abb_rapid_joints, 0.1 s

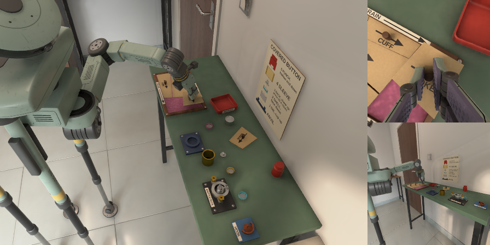R joints -94 98 70 125 97 96 -75, 616 264 925, 31 31 -90, 71 -70 0, 11. Torso joints 583. Base. Camera 591 -670 1740, -1 68 -73, 100 2 1
MoveAbsJ [-94.5,97.6,69.7,125.3,97.5,95.8,-75.3], vmax, fine, tool0;
g_MoveTo 11.4;
Set_torso [582.8];
Set_base [0.0,0.0,0.0];

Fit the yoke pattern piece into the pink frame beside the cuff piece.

MoveAbsJ [-95.3,96.4,72.1,126.2,99.6,95.1,-76.2], vmax, fine, tool0;
g_MoveTo 0.0;
